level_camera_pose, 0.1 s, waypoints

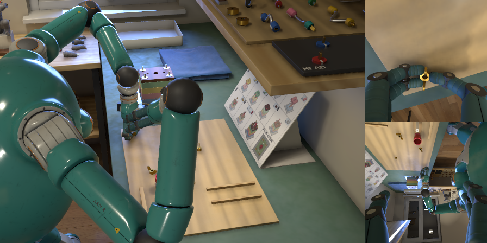R -59 545 911, -25 64 73, -95 1 -32, 126, tips 0 -75 146, 12 74 147, -12 74 147. L -184 867 1328, -1 100 0, -22 -1 -97, 6, tips 0 13 129, 12 -10 130, -12 -11 131. Base. Camera 877, 0 52 86, 100 0 0
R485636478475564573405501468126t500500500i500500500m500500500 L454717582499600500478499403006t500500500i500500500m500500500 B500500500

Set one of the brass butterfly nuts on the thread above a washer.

L455712584499600500478499402000t500496498i500504498m500504498
